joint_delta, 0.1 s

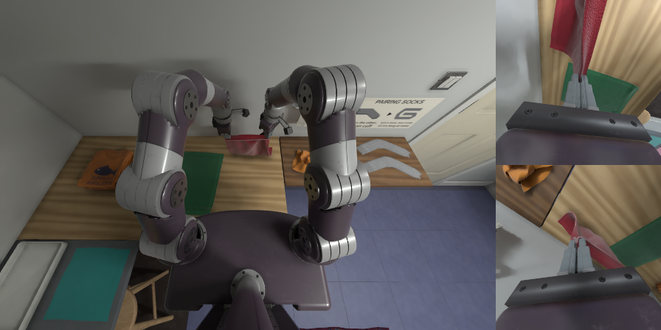R joints -13 32 5 98 -2 37 -35, 504 -93 1072, 14 1 -99, -75 65 -10, 6. L joints -13 24 20 89 -2 39 104, 501 93 1068, 13 -1 -99, -99 0 -13, 4. Torso joints 792. Base. Head 0 60. Camera 9 0 1654, 50 0 -87, 0 -100 0

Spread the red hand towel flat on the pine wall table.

R495508519521522495504499 L500507519522516496488496 B500500500
